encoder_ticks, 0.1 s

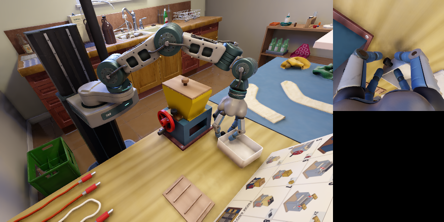R joints -24 -9 58 60 33 68 23, 644 245 44, -2 -26 -97, 95 -31 6, 50, tips 0 -35 158, 34 0 158, 0 35 157, -34 0 157. Torso joints 577. Base. Camera 816 -230 524, -59 55 -60, 73 68 -10
1772,1940,2712,2734,2421,2818,2305,50,0,-35,158,34,0,158,0,35,157,-34,0,157,577,0,0,2048

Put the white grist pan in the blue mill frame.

1772,1942,2717,2739,2408,2811,2321,50,0,-35,158,35,0,158,0,35,157,-35,0,157,577,0,0,2048
